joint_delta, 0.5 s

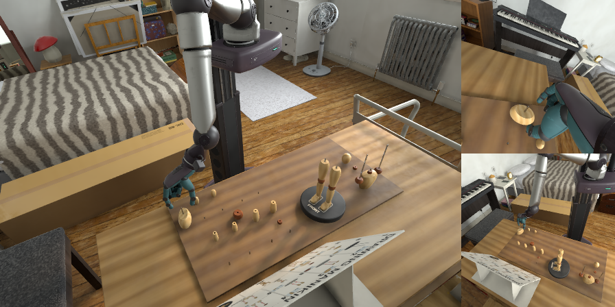R joints 69 73 7 87 72 -34 -11, 240 -534 70, 19 -15 -97, -64 -77 0, 34, tips 15 13 125, 15 80 126, 6 43 74, -10 40 66, -22 39 60. Torso joints 880. Base. Camera 763 -793 721, -55 53 -64, 74 67 -8

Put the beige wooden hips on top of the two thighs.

R498503501494511498494499t500500500i500500500m500500500r500500499l500500500
